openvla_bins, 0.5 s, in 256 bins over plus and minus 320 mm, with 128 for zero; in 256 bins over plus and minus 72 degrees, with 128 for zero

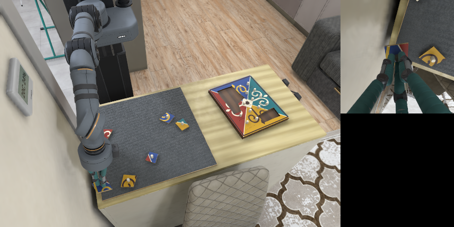R -251 249 853, -10 73 67, 19 -65 74, 10. Base. Camera 921, 0 -59 -81

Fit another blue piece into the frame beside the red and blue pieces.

128 128 128 128 127 128 0 128 146 128
